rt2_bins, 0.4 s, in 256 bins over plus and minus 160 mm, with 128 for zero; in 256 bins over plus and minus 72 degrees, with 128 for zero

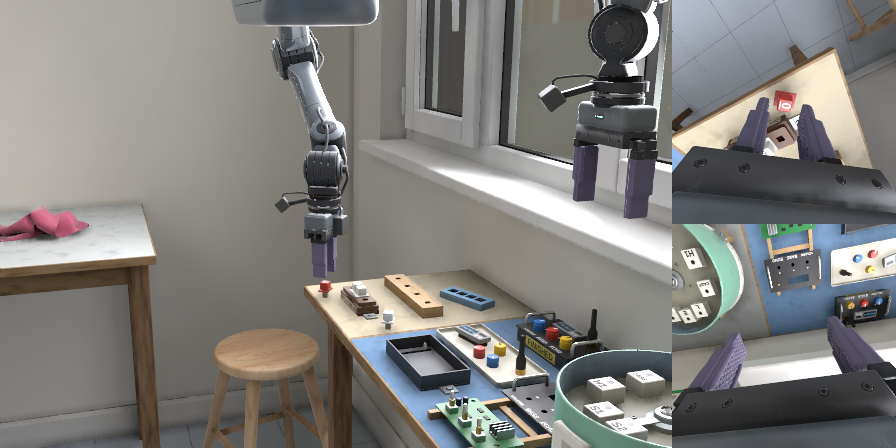R 293 -419 325, 0 0 -100, 0 100 0, 94. L 98 208 63, 0 0 -100, 64 77 0, 35. Base. Camera -331 -1217 534, 29 92 -25, 95 -30 0

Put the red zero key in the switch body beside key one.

0 128 128 128 128 128 128 0 128 128 122 128 128 128 161 128 128 128
